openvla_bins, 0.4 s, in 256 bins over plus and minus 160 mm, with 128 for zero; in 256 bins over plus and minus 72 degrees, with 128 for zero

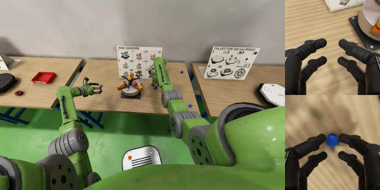R 128 -94 900, 0 56 83, 55 -69 47, 20, tips 19 -18 147, 18 18 146, -18 18 147, -18 -18 147. L -349 -60 763, 33 -22 92, 90 35 -24, 19, tips 18 18 147, 18 -18 147, -18 -18 147, -18 18 146. Base. Camera 742, 0 -56 -83

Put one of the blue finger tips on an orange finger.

128 139 144 128 128 128 17 128 134 128 128 124 128 128 122 129 128 134 128 128 128 128 128 128 128 40 128 128 128 128 128 128 128 128 128 128 128 128 128 128 128
